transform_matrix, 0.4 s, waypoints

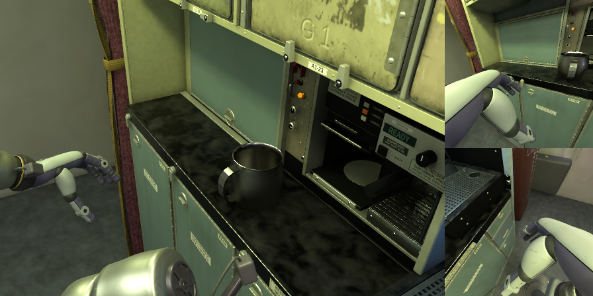R 339 -247 53, 45 29 -84, -5 -94 -35, 106, tips 16 -12 136, 28 115 137, 6 116 138, -18 116 134. L 338 236 54, 47 -31 -83, -75 -63 -19, 91, tips 17 2 137, 27 -104 138, 5 -106 138, -17 -106 134. Camera 133 -429 586, 52 67 -53, 79 -61 2
right matrix: 0.891 -0.049 0.452 0.339 -0.199 -0.936 0.290 -0.247 0.409 -0.349 -0.843 0.053; gripper: 0.106; thumb: 0.016 -0.012 0.136; index: 0.028 0.115 0.137; middle: 0.006 0.116 0.138; ring: -0.018 0.116 0.134
left matrix: 0.466 -0.752 0.466 0.338 -0.709 -0.633 -0.312 0.236 0.529 -0.185 -0.828 0.054; gripper: 0.091; thumb: 0.017 0.002 0.137; index: 0.027 -0.104 0.138; middle: 0.005 -0.106 0.138; ring: -0.017 -0.106 0.134

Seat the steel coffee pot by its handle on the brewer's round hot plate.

left matrix: 0.457 -0.804 0.379 0.353 -0.589 -0.593 -0.549 0.219 0.667 0.028 -0.745 0.057; gripper: 0.058; thumb: 0.017 -0.016 0.137; index: 0.026 -0.087 0.138; middle: 0.005 -0.087 0.138; ring: -0.015 -0.087 0.134
